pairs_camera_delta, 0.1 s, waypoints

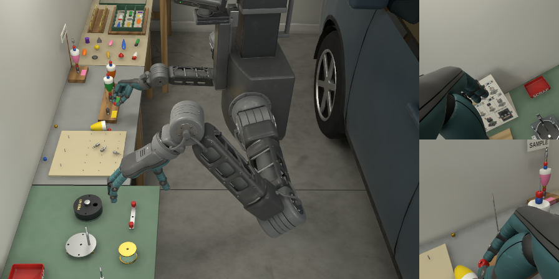R -390 -157 2110, -53 84 11, -73 -51 45, 0, tips 15 36 124, 16 60 125, 7 44 66, -10 42 58. L -158 112 1148, -4 76 65, 99 -7 14, 96, tips 15 12 123, 21 -106 124, 4 -106 125, -13 -107 122. Base. Camera 1389, 4 -76 -65

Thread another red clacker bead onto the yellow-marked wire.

R: position x=+20 y=-54 z=+16 rotation rx=-13.9 ry=+0.5 rz=+10.7 grip=-1 thumb thumb_x=+0 thumb_y=+5 thumb_z=-2 index index_x=+1 index_y=-6 index_z=-2 middle middle_x=+0 middle_y=+0 middle_z=-1 ring ring_x=+0 ring_y=+0 ring_z=-1 | L: position x=+0 y=+0 z=+0 | base forward=+0 left=+0 turn_left=+0.0
